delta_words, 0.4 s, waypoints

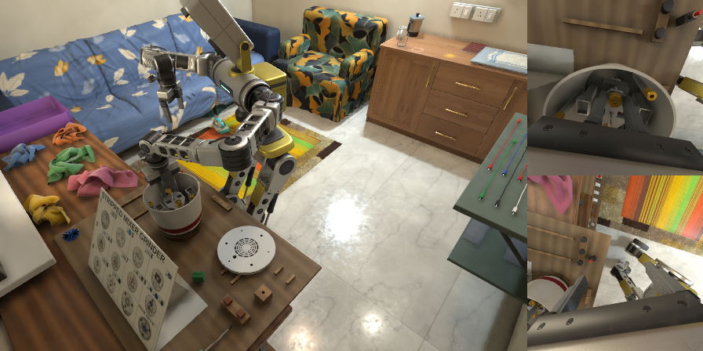R -388 638 1122, 0 100 0, 25 0 97, 102. L -366 752 777, 0 100 0, 76 0 65, 29. Base. Camera 927, -2 67 75, 100 3 0

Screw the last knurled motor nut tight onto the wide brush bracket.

R right 0 L up 1 ccw 6 close 11 B500500500
